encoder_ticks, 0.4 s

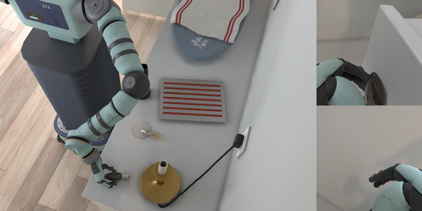R joints -38 116 69 144 -150 33 -3, 369 -116 462, 29 96 -2, 94 -29 -19, 81, tips 13 -10 103, 18 89 104, 3 90 105. L joints 69 59 -92 88 67 -103 101, 518 416 23, -25 62 -74, -93 -37 0, 27, tips 12 -18 104, 20 -58 106, 5 -59 105. Torso joints 302. Camera 766 620 1145, -46 -10 -88, -29 96 4
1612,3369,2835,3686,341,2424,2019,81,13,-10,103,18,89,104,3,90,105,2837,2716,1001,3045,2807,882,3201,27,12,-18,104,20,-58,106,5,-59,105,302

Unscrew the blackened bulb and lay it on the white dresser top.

1612,3369,2835,3686,342,2424,2018,81,13,-10,103,18,89,104,3,90,105,2837,2716,1001,3045,2806,883,3201,34,12,-15,104,20,-62,105,5,-63,105,302
